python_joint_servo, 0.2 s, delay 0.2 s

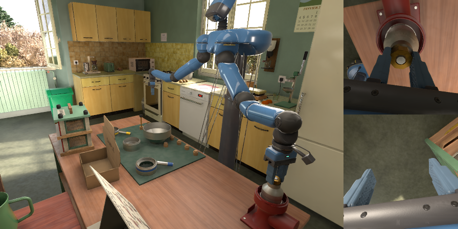R joints 51 50 50 0 -100 -51, 470 -697 954, 0 0 -100, 0 100 0, 94. L joints 87 57 44 0 -101 -168, 114 856 996, 0 0 -100, 99 15 0, 34. Torso joints 702. Base. Camera 586 1398 1453, -15 -93 -34, -99 15 2
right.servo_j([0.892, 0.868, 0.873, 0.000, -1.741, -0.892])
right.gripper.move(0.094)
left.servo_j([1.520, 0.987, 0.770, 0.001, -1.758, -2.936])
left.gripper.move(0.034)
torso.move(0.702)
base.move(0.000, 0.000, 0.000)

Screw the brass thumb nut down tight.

left.servo_j([1.520, 0.990, 0.767, 0.001, -1.759, -2.936])
left.gripper.move(0.046)
